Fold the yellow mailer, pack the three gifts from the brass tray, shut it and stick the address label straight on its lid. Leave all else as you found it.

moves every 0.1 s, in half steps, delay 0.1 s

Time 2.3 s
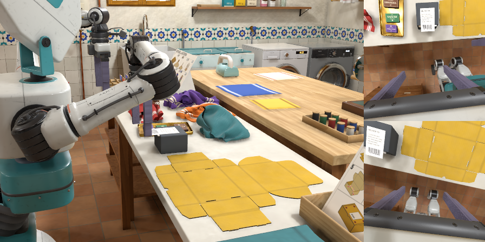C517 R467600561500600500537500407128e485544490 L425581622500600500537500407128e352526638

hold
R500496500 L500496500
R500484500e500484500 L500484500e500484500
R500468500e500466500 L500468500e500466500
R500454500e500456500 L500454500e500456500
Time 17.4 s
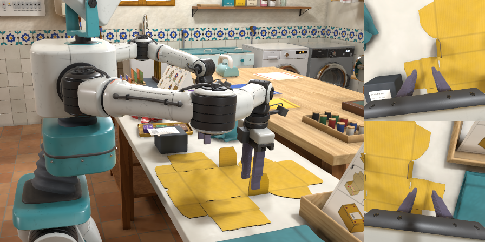C517 R547623507499600507530508405050e514549438 L517624599502600499531498405050e460544645

R475554418498500501500 L434554551502502504500
R479554434 L446554540
R487550459 L466552525
R495544482 L486544512
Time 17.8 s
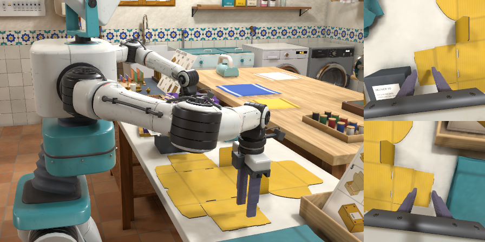C517 R542635491498600507530507405050e505553424 L504635610500600500530500405050e448548654

R500528496 L497526504
L500510500
hold
R500500500
hold
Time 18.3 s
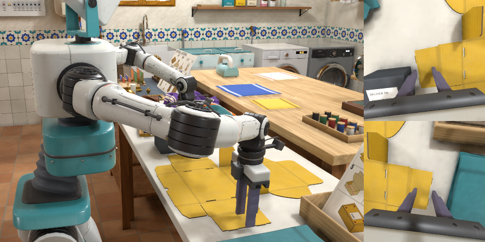C517 R542639490498600507530507405050e504555423 L503640610500600500530500405050e446551655

R499506503 L503506501497500499500
R498512505 L504510500495500498500
R498516505 L502512499494500497500
R500514504e506496506 L501510497494500497500
R498506505e506494506 L501506497495500498500
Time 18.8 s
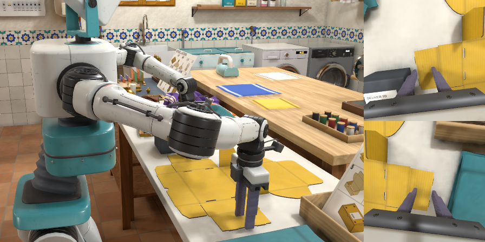C517 R542642491498600507530507405050e505556424 L504642610501600497530496405050e445552655

R498502508 L503502496496500500500e500498500
R497502511 L502502492497500499500e504496498
R497502511 L503500489497500499500
R498494508 L503494489
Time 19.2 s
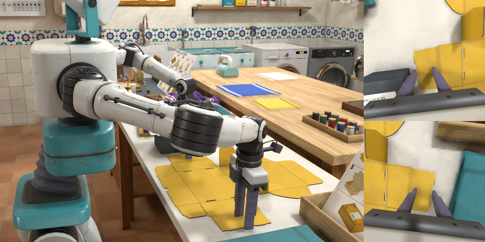C517 R541642491498600506530506405051e506555425 L504642610502600494530494405050e445552656

R498484508 L502484492
R497474511 L503474489
R496468514 L504468486
R495462521 L505462479
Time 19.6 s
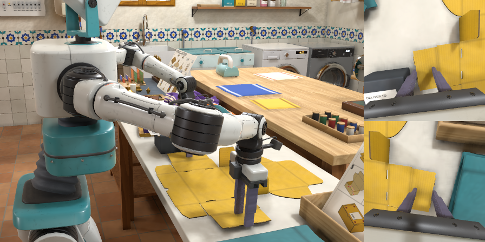C517 R541640492498600505530506405052e506554425 L504639609502600494530494405052e445551656

R492458527 L508458473
R488458536 L511458465
R487462543 L513460457
R484466551512498505500 L516468449489500497500
